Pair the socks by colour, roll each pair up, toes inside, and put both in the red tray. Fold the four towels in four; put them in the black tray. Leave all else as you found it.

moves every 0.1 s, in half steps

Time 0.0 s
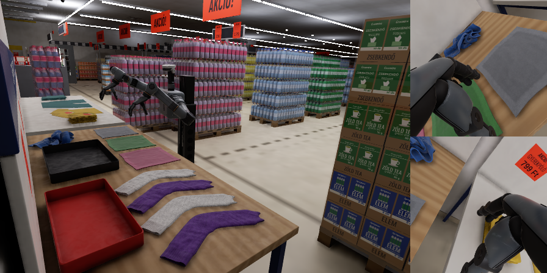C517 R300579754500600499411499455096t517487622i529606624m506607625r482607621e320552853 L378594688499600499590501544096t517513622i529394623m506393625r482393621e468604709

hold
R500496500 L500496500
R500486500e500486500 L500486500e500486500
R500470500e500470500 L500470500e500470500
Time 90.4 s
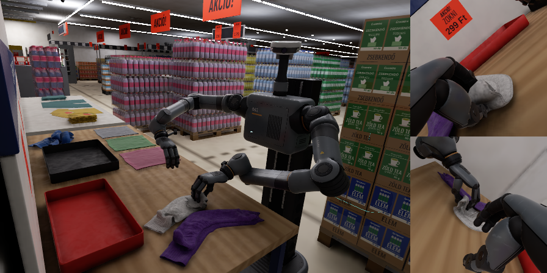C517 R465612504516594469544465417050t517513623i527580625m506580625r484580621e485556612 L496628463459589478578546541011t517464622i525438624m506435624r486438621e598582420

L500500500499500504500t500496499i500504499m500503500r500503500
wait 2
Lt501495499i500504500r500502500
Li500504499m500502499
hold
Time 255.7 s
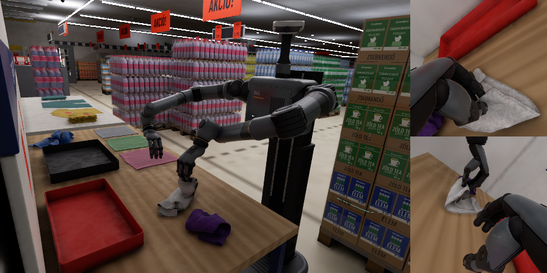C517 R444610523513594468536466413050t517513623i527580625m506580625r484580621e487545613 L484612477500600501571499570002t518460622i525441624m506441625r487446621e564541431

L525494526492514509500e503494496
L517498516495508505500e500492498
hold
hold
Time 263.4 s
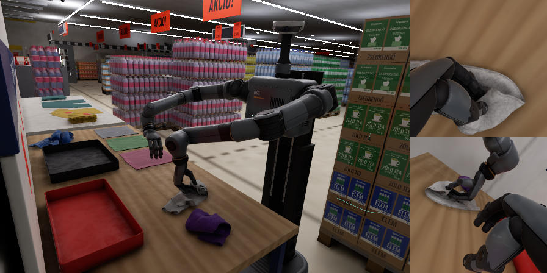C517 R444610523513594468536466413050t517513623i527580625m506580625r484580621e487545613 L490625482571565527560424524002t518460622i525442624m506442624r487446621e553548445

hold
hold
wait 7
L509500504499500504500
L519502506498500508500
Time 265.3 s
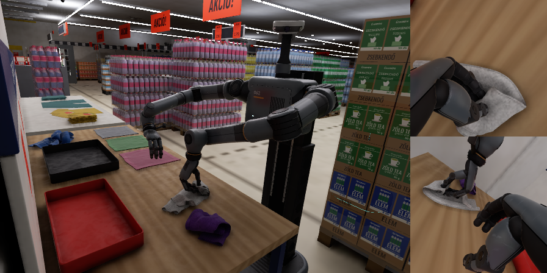C517 R444610523513594468536466413050t517513623i527580625m506580625r484580621e487545613 L494626484549585519580448530008t517464623i525440624m506440624r486440621e562544433

L500502500491500525500t500509501i500496501m500496500r500495500
L500502500491500525500
L500502500490500527500i500497500m500497500r500497500e515496485
L500502500490500527500i500498500m500498500r500497500
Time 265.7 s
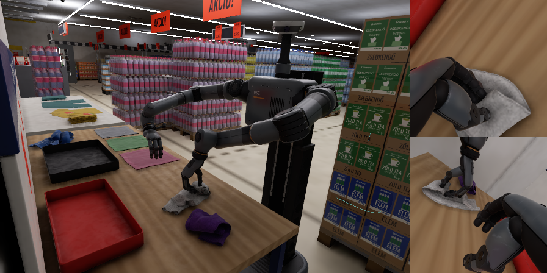C517 R444610523513594468536466413050t517513623i527580625m506580625r484580621e487545613 L493627483531594512588467534019t517471624i525436625m506436624r486436621e566544430

L500502500490500529500t500502500i500497500m500497500r500497500
L502502500490500529500
L502504500490500529500t500504500i500496500m500497500r500497500
L500504500490500527500i500498500
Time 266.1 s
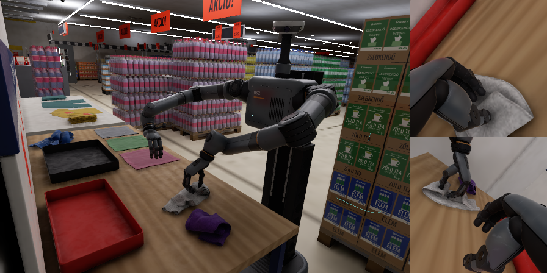C517 R444610523513594468536466413050t517513623i527580625m506580625r484580621e487545613 L492627483510599504593489535025t517475624i525433625m506433624r486433621e570546427

L500504498492500519500t500504499i500497500m500497500r500496500
L500502500493500513500r500498500
L502500500496500507500t500505499i500496500m500496500r500496500
L504494501499500504500
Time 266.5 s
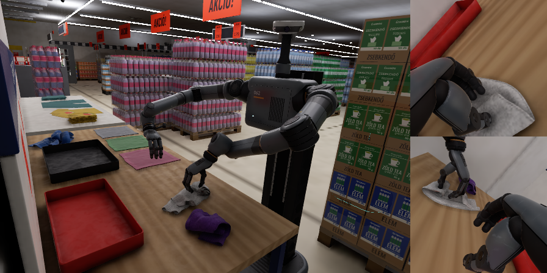C517 R444610523513594468536466413050t517513623i527580625m506580625r484580621e487545613 L492627483501600501593499535033t516479623i526430625m506429624r485429621e572549427

L506484501499500504500t501506500i500495500m500495500r500495500e501488496
L508476502t501505501
L510470502t501507501i500495500m500495500r500496500
L511470504t500502501
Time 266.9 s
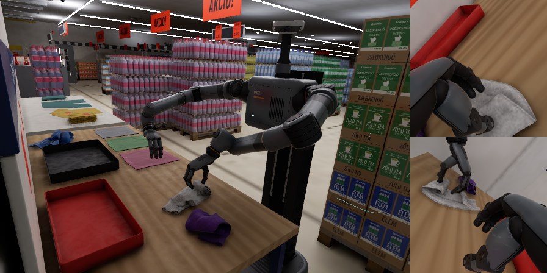C517 R444610523513594468536466413050t517513623i527580625m506580625r484580621e487545613 L494621484499600501593500535045t517486624i526424625m506424624r485424621e573546425

L505480503t500499500
L502494500498500500500
hold
hold
hold
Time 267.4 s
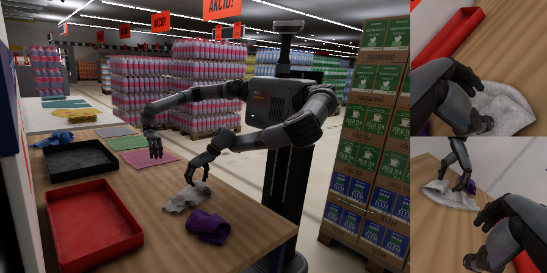C517 R444610523513594468536466413050t517513623i527580625m506580625r484580621e487545613 L494620484500600500594500535045t517484623i526423625m506423624r485423621e573545425

hold
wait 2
L513500507496488509500
L527502516492476517500
L532502521490474518500
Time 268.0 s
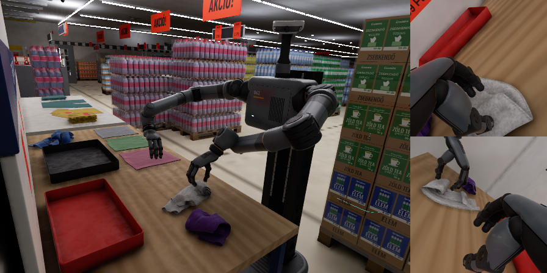C517 R444610523513594468536466413050t517513623i527580625m506580625r484580621e487545613 L497620485494600497590507543045t517484623i526423625m506423624r485423621e573549426

L529502520490474518500e485532521
L525504517490478516500
L518504512491482512500
L514504509494486509500
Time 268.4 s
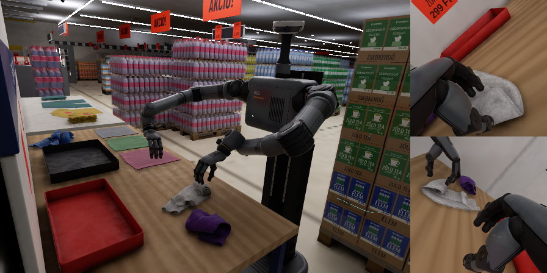C517 R444610523513594468536466413050t517513623i527580625m506580625r484580621e487545613 L502621489483598488579521557045t517484623i526423625m506423624r485423621e570555430

L509504506495492505500
L505508503
L502510500
L500512500
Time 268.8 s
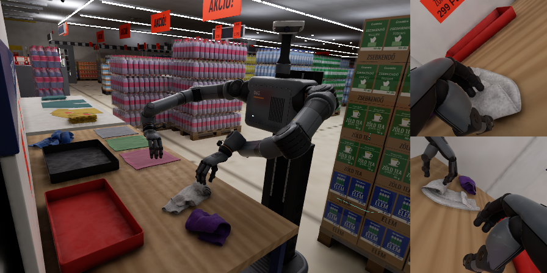C517 R444610523513594468536466413050t517513623i527580625m506580625r484580621e487545613 L503622489481597485577524559045t517484623i526423625m506423624r485423621e569558432

L500516500
L500520500
L500520500
L500522500e499506506
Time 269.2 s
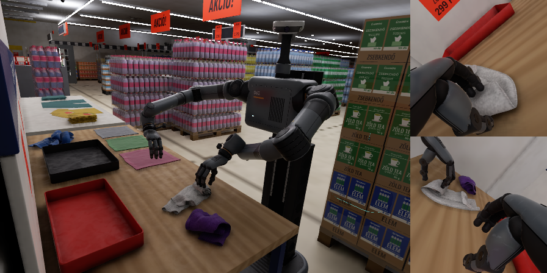C517 R444610523513594468536466413050t517513623i527580625m506580625r484580621e487545613 L503626489481597485577524559045t517484623i526423625m506423624r485423621e569560433

L500522500e497504505
L502514500
hold
hold
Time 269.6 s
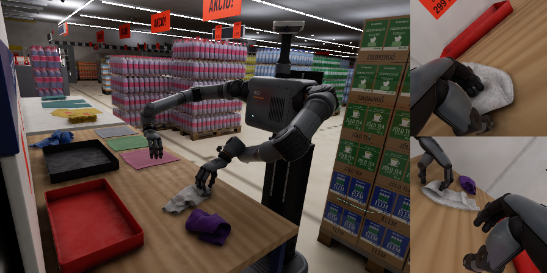C517 R444610523513594468536466413050t517513623i527580625m506580625r484580621e487545613 L503629489481597485577524559045t517484623i526423625m506422624r485423621e569560434

L500504498t500498500i500501500r500504499
L498504498t500494500i500504500m500501500r500505500
L498504498500498500500t500490499i500506499m500502500
L498502498500498502500t500493499i500505499m500502500r500503500
Lt500492499i500506499m500504500r500504500
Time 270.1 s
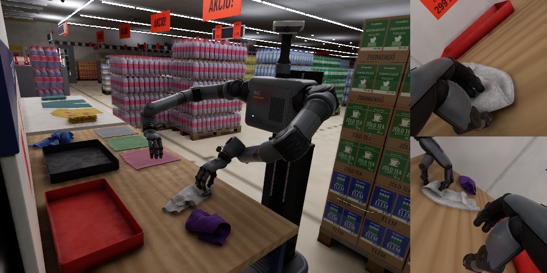C517 R444610523513594468536466413050t517513623i527580625m506580625r484580621e487545613 L502629489480597484576525560034t517476623i526427624m506424624r485427621e569561434

L500504500500500500500t500502501i500501501m500501501
L500504500t500500501i500503501m500504501r500504500
L500504498500500500500t500499501i500504500m500507500r500505500
Li499506500m500505500
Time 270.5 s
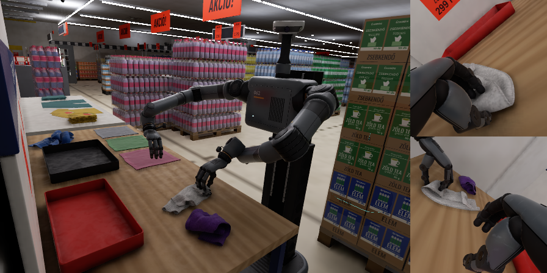C517 R444610523513594468536466413050t517513623i527580625m506580625r484580621e487545613 L502629489479596484576526559031t517475624i526429625m506427625r485431621e569561434

L500504498t500496500i499506500m500505500r501506500
L500504500t499496500i499506500m500505500
L500504500503500496500t499496500i499507500m500508500r501506499
L500504498t500496500i499507499m500506500
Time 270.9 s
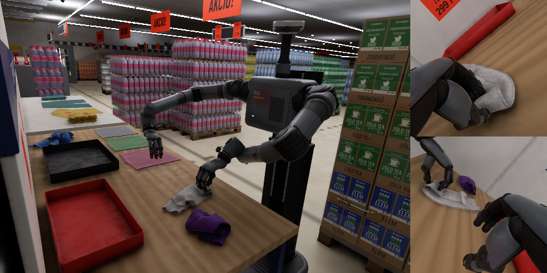C517 R444610523513594468536466413050t517513623i527580625m506580625r484580621e487545613 L502629489479597484576526560022t517471624i525434625m506432625r486436622e569560434

L500504498503500496500t500495500i499508499m500506500r500506499
L500506498t500495500m500501500
L500506498503500496500i500503499m500501499
Lt500495499i500505499m500503499r500504500
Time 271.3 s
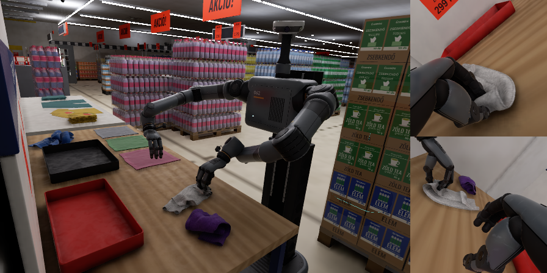C517 R444610523513594468536466413050t517513623i527580625m506580625r484580621e487545613 L501629488480597485576525560015t517468624i525439625m506434625r486441621e569560434

Lt501491497i499507498m500505499
Lt501489496i499509497m500506499
hold
hold
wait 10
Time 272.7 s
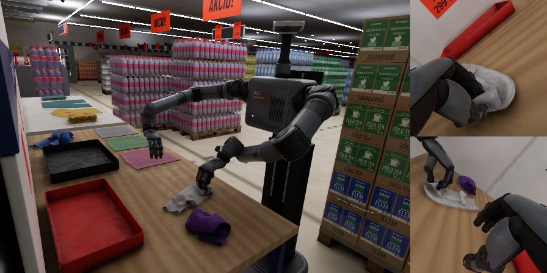C517 R444610523513594468536466413050t517513623i527580625m506580625r484580621e487545613 L501628488481597485576524560008t517464623i525441625m506438624r487443621e569560434

L502500500506500491500
L500492498511500484500
L498488498516500481500e505482487
L498486498517498479500
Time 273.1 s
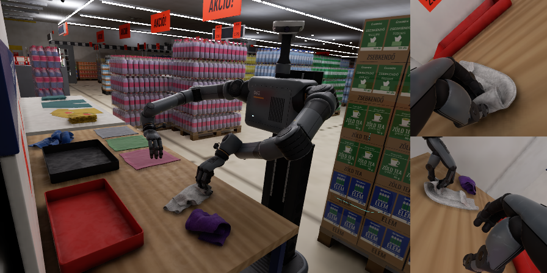C517 R444610523513594468536466413050t517513623i527580625m506580625r484580621e487545613 L501627488490599492578513561008t517464623i525441624m506439624r487444621e570558432

L498484498517498479500r500501500
L496486497516498481500
L497486495516498481500
L496488497517496479500
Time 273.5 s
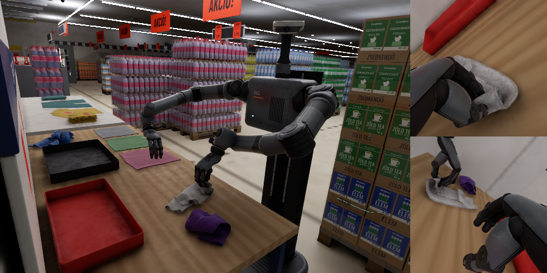C517 R444610523513594468536466413050t517513623i527580625m506580625r484580621e487545613 L501624488505600505578493563007t517464623i525441624m506439624r487444621e572555429

L496490497517496479500
L495490495517496479500e499488496
L495490495519496477500e499488496
L495492495519494477500e498490498
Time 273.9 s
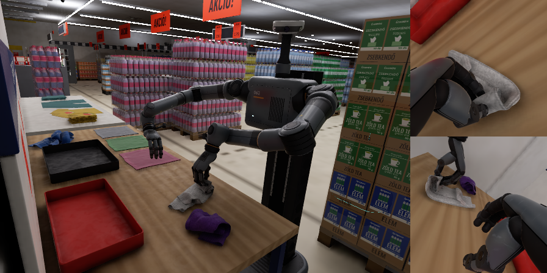C517 R444610523513594468536466413050t517513623i527580625m506580625r484580621e487544613 L501622488521596518573472562007t517464623i525442624m506439624r487444621e571553428

L495494493519494477500
L493494493521494478500
L495496493521494478500
L495498493521494478500
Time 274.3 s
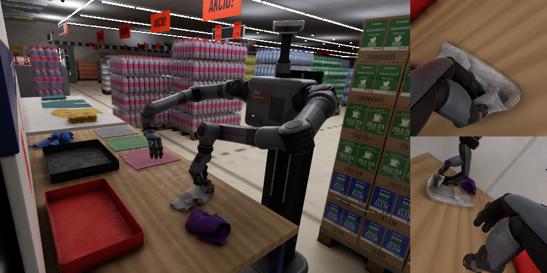C517 R444610523513594468536466413050t517513623i527580625m506580625r484580621e487544613 L500620487536587534563451560007t517464623i525442624m506439624r487444621e571553429

L495502493521494480500
L493504493521492480500
L493504493521492480500
L493504493521492480500
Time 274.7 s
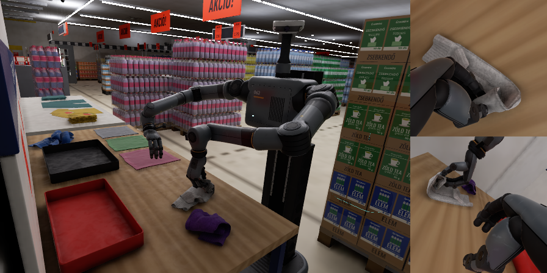C517 R444610523513594468536466413050t517513623i527580625m506580625r484580621e487544613 L499620486547574549551432553006t517464623i524442624m506439624r487444621e570555431

L494504491515492485500
L494504491510494490500
L496506491505494495500
L494506491502494498500
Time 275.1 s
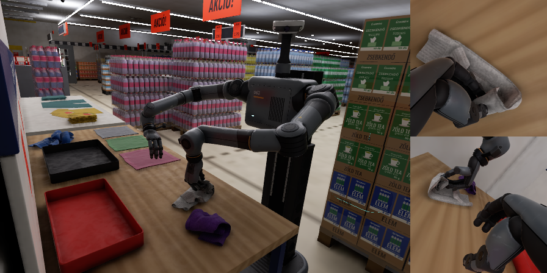C517 R444610523513594468536466413050t517513623i527580625m506580625r484580621e487544613 L498621484550564558542424549006t516464622i524442624m506439624r487444621e568556432

L494506491500494500500
L492506490500494502500
L492510490500494502500
L492510488498494500500
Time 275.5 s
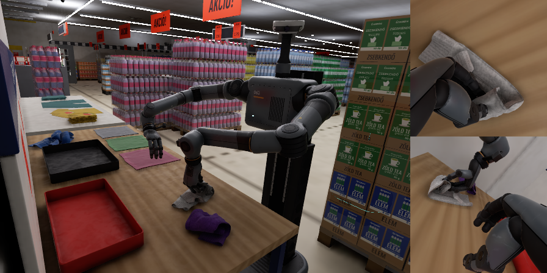C517 R444610523513594468536466413050t517513623i527580625m506580625r484580621e487544613 L496623482547565560540424551006t516464622i524442624m506440624r487445621e569557432

L492510488498494500500
L490510488500496500500
L495508493
hold
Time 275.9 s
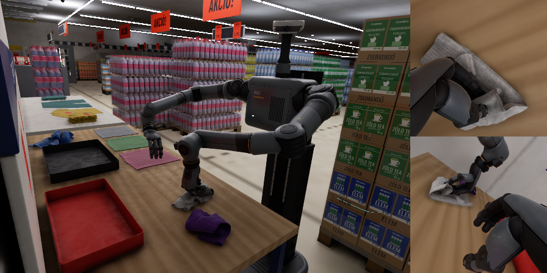C517 R444610523513594468536466413050t517513623i527580625m506580625r484580621e487544613 L495625480545564562538424552006t516464622i524442624m506440624r487445621e568557433

L500500500
hold
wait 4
L500502498497500504500
L500502498493500505500i500505499
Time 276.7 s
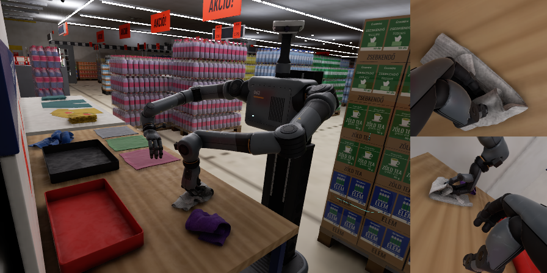C517 R444610523513594468536466413050t517513623i527580625m506580625r484580621e487544613 L494625480545566561539425553006t516464622i524442624m506440624r487445621e568557433

L500502500491500506500t501494498
L498500500488500508500i500504499
L498502498486500509500t501497499i500503499m500500501r500499500e504488491
L500502500485500511500t501501501i500499500m500499501r500495500
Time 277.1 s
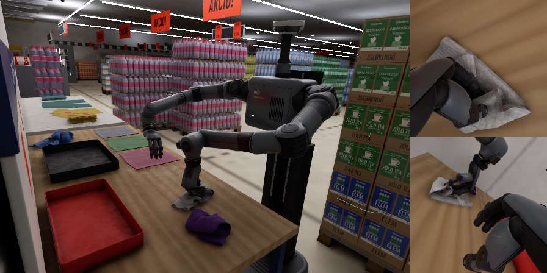C517 R444610523513594468536466413050t517513623i527580625m506580625r484580621e487545613 L494626479541573555543432559007t516464622i525442624m506439624r487444621e569556432

L500500500483500513500t501504501i500496500m500498501r499493500
L500500500481500514500t500505501i500495500m500498500r499493500
L502500500478500518500t500506500i500495500m500498500
L502500500476500519500i500498500
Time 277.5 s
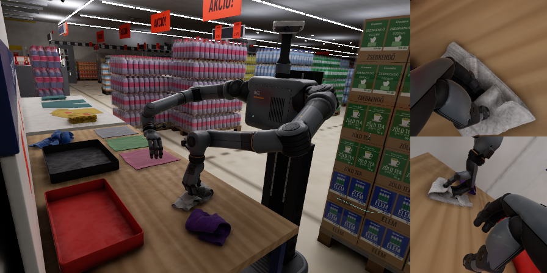C517 R444610523513594468536466413050t517513623i527580625m506580625r484580621e487545613 L494626479531584543550447568015t517469624i525437625m506437625r486437621e570555430

L502500500476500517500t500505500i500498500m500498500r500498500
L500500500476500517500t500505500i500498500m500497500r500497500
L500500500478500516500t500505500i500497500m500497500r500497500
L500500500481500514500t500504500i500497500m500497500r500497500
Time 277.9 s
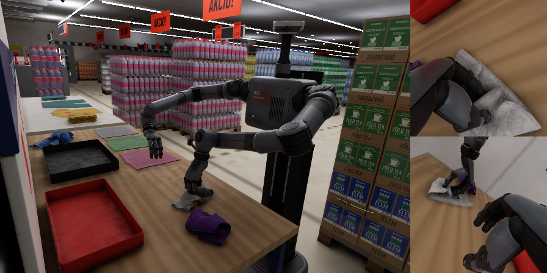C517 R444610523513594468536466413050t517513623i527580625m506580625r484580621e487545613 L493626478519594527556467576024t517475623i525434625m506435625r486434621e570554430

L500502500481500512500t500504500i500497500m500497500r500497500
L498502498483500513500t500504500i500497500m500496500r500497500e493494503
L498502498483500513500t500504500i500497500m500496500r500497500
L500502498483500511500t500504500i500497500m500496500r500497500
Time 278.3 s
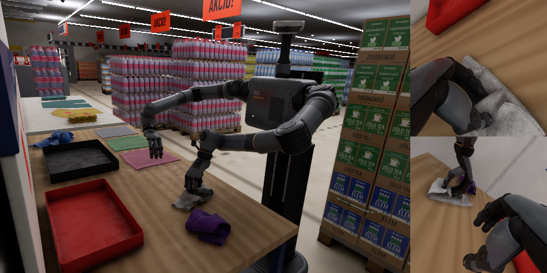C517 R444610523513594468536466413050t517513623i527580625m506580625r484580621e487545613 L493627477510599514558483580032t517479623i526431625m506430625r485431621e569554431

L500502500488500510500t500503500i500497500m500497500r500496500
L500500500490500508500t500504500i500496500m500497500r500496500
L502496500491500506500t500504500i500496500m500497500r500496500
L503488505491500506500m500497500r500497500
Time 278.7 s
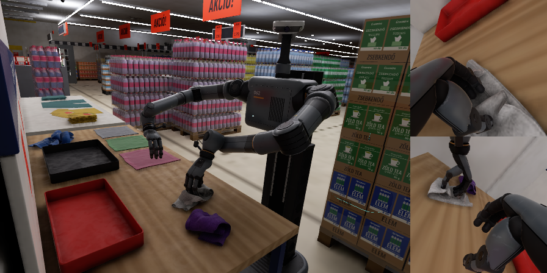C517 R444610523513594468536466413050t517513623i527580625m506580625r484580621e487545613 L492626477504600505559494581040t517483623i526426625m506427625r485426621e568554432

L505480507493500505500t500504500i500496500m500496500r500496500
L507472507493500503500t500504500
L507464507495500503500t500505500i500495500m500495500r500495500
L506462509497500504500t500501500
